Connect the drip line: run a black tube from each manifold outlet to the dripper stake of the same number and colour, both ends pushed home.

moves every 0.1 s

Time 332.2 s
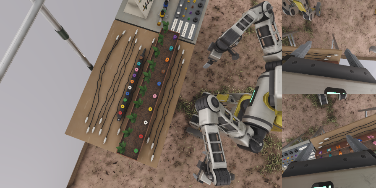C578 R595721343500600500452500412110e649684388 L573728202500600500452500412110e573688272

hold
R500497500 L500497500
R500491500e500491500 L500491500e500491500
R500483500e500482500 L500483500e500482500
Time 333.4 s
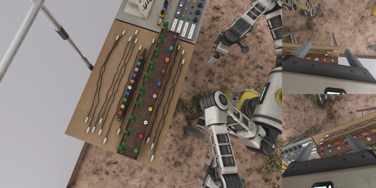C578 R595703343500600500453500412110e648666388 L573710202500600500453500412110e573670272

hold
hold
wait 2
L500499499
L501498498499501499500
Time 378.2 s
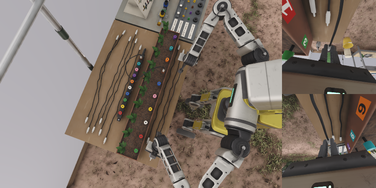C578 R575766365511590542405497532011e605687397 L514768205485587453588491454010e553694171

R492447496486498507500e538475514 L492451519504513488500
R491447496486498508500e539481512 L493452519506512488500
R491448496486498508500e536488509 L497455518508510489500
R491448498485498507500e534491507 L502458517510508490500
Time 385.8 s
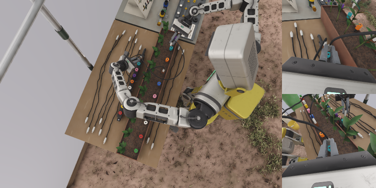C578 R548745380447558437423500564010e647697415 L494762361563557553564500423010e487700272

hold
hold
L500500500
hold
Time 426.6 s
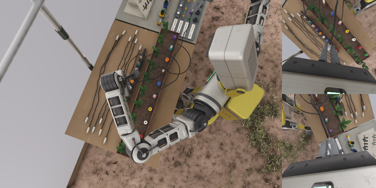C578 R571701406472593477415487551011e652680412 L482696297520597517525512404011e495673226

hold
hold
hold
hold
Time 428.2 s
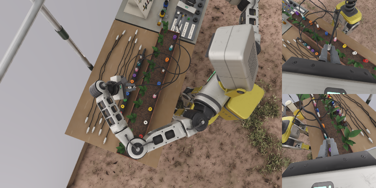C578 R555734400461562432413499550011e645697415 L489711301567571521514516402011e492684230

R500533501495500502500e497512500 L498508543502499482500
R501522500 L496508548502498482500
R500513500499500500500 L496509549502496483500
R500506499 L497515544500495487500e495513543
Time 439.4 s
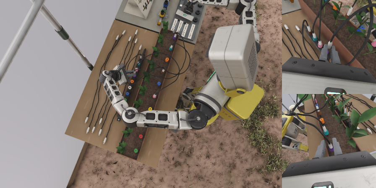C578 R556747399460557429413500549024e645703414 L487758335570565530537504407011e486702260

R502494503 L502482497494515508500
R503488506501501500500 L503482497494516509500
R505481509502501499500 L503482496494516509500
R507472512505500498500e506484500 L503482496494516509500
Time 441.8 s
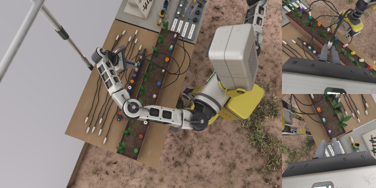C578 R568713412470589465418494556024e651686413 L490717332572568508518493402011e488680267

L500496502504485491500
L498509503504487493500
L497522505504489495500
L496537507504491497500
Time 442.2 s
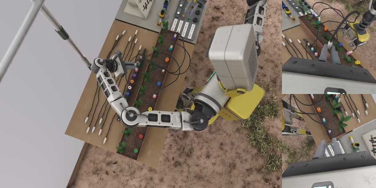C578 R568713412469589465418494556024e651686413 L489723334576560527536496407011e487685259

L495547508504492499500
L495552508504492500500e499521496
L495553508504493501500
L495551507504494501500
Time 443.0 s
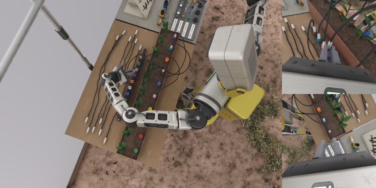C578 R568713412469589465418494556024e651686413 L486762339570557543550504414011e487704260

L500512500
L500506500
L500503500
hold
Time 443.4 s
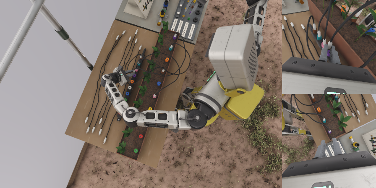C578 R568713412469589465418494556024e651686413 L486764339570557544551505414011e487707260

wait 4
L500499500
hold
L500499500
hold
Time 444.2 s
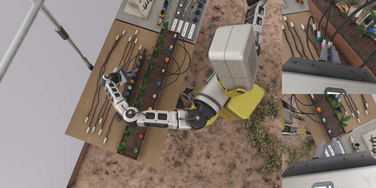C578 R568713412469589465418494556024e651686413 L486764339570557544550505414011e487707260

hold
L500508496
L501516493
L501516494499500500500
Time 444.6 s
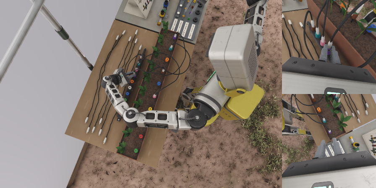C578 R568713412469589465418494556024e651686413 L486768337570557544550504414011e487708260

L500512497
L500511499
L500510499
L500512499499499501500
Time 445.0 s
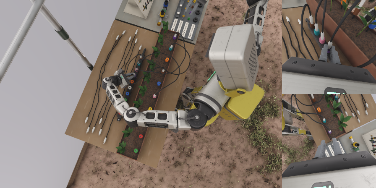C578 R568713411469589465418494556024e651686413 L486772336570557544550504414011e488710261

L500516500498499502500e501502504
L500515500498500503500
L500516500
hold
hold
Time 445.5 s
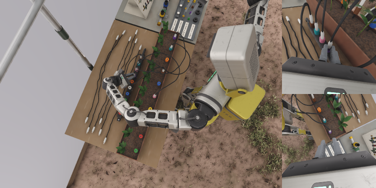C578 R569713411469589465418493556024e651686413 L486772336570557544550504414011e488710262

hold
L500515500
L500510500498500502500
L500505500499500501500
L501504500
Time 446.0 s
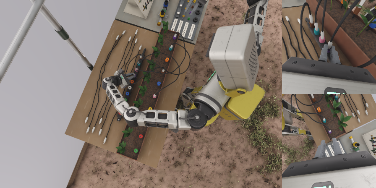C578 R568713412469589465418494556024e651686413 L486772336570557543550504414011e488710261

hold
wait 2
L500500500500500500500
hold
hold
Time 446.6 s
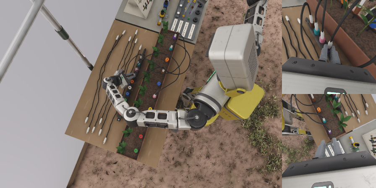C578 R568713412469589465418494556024e651686413 L486772336570557543550504414011e488710261

hold
L500500500500500500510
L500500500500500500508
hold
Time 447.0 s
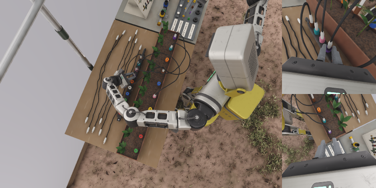C578 R568713412469589465418494556024e651686413 L486772336570557543550504414019e488710261

L500501500
L500502500
L501499501499499499500
L501493501
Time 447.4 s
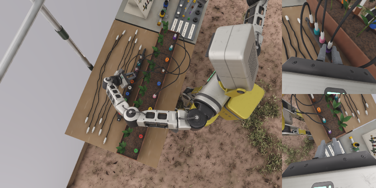C578 R568713412469589465418494556024e651686413 L487772337570557543551503414019e488710261

L502487501499500499500
L502484501498501499500
L502483502
L503484501499500500500
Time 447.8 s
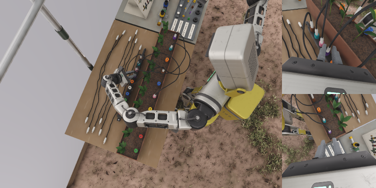C578 R568713412469589465418494556024e651686413 L488765337570557542550501414019e487706260

L503488501
L502493501499500499500
L501496501
L500499501500500500500
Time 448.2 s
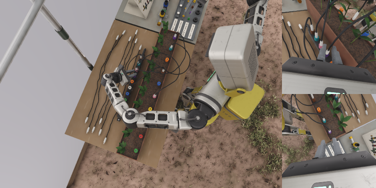C578 R568713412469589465418494556024e651686413 L488762337571557541551500414019e487704259

L500500500
hold
L500500500500500500489
hold
hold
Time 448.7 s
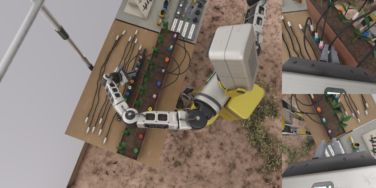C578 R568713412469589465418494556024e651686413 L488762337570558541551500414006e487704259

hold
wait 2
L500501500
L500512499499500502500
L501526499498500503500
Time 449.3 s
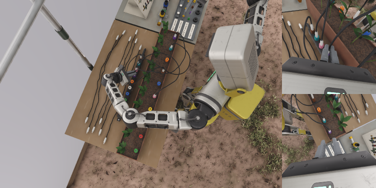C578 R568713412469589465418494556024e651686413 L488763338570558542551501414006e487705259

L500528498497500504500
L499526497
L499526497496500503500
L500525497
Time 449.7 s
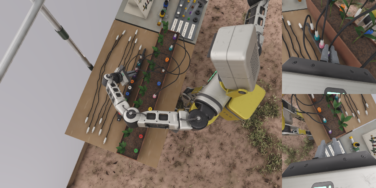C578 R569713411469589466418493556024e651686413 L488764338570558542550502414006e487706260

L500515497497500501500
L499503497499500498500
L500499498
L500498499
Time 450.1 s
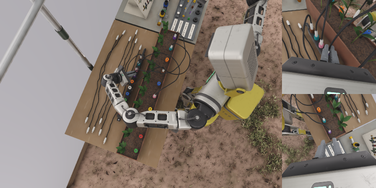C578 R568713412470589465418494556024e651686413 L488764337571557541550500414006e487707259

L500499499500500501500
hold
L500500500500500500518
R498499500500500498500
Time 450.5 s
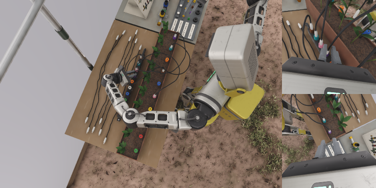C578 R568713412470589465418494557024e651686413 L488764337571557541550500414024e487706259

R496498500501499496500
R491496500501498493500
R487493500501498489500
R484493498503500487500 L498498499e500495499
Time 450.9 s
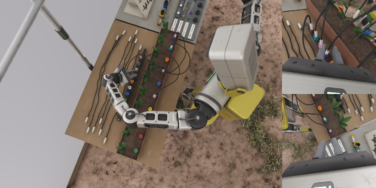C578 R563711412482592466416504555024e642683414 L488764337571557541550500414024e487706259

R483495496505503487500 L496494498
R483498493507506488500 L494487497499499500500
R483500491508508490500 L492481495498499501500
R483502490509510491500 L491471494496498503500
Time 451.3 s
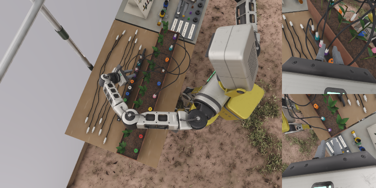C578 R556710408497597477424512564024e628677414 L485757335570559541551499414024e486702257

R483502490510510491500 L492462495493496504500
R484501490509509492500 L493456496490495505500
R486501491508509493500 L495452496487494507500e502462492
R489502494506507494500 L496449497486493508500e503460497
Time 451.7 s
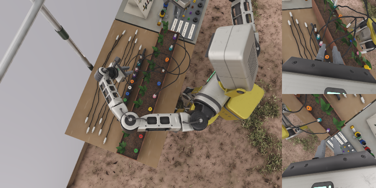C578 R549711404507599490435512575024e617673411 L482737333560572536559490420024e486689253

R493501495504504496500 L495449497486492507500e505463501
L492455495485492507500
L487462492485493508500
R500501501500500500500 L482474490487493507500
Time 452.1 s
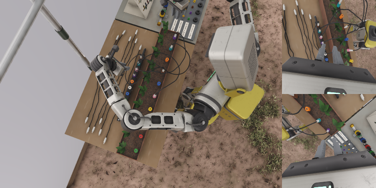C578 R548711403509599492437512577024e613672410 L478718331547585525570482431024e489674255

L479484488488493506500
L480493489491495505500
L486497492494497504500
L493500496
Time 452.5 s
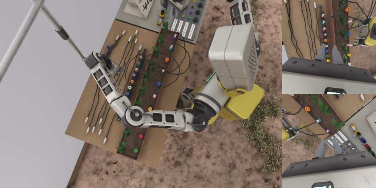C578 R548711403509599492437512577024e613672410 L470715326540590517576479439024e490670258

L498500499
L500501500499500500500
hold
L500500500
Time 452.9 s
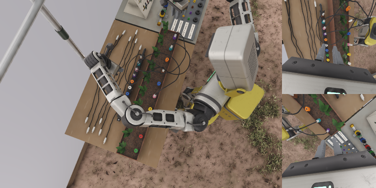C578 R548711403509599492437512577024e613672410 L470715326539590516576478439024e490670259

B502500507
B506500521
R499500499 B510500538
R498500499 L498501499 B514501552
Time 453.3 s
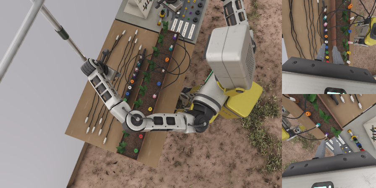C578 R536711400509599493431512572024e604672412 L465715317538590520581478445024e491670253

B516501561
R499500499 B517501565
L500500499 B517501565
R500500500 B516501559
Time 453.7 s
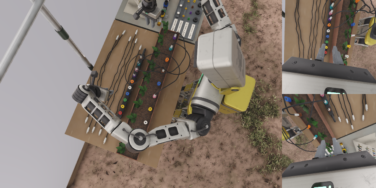C578 R509711388511599495418512557024e574672413 L456715293533590527590478462024e494670235

B513501547
L501500501 B509500532
B504500516
R502500502 L501499503
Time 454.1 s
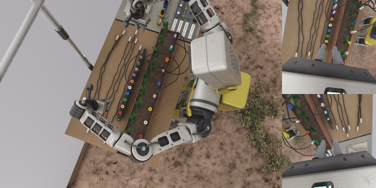C578 R499711382511599496414512550024e558672411 L454715282531590530593478470024e497670226

hold
hold
hold
hold
B496500498
